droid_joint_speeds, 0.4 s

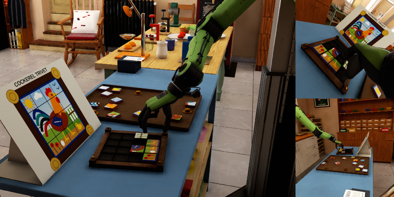R joints -8 43 77 -59 82, 374 -576 71, 2 -10 -99, 31 -94 10, 56, tips 15 11 124, 24 82 126, 6 82 125, -10 40 65. Torso joints 867. Base. Camera 1432 -468 605, -92 -12 -37, -13 99 1

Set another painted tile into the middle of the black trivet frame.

[-0.94, 0.38, 0.61, 0.72, -0.15, 0.42, 0.000, 0.000, 0.000, 0.000, 0.000, 0.000, 0.000, 0.000, 0.000, 0.000, 0.000, 0.000, 0.000, 0.000, 0.000, 0.000]
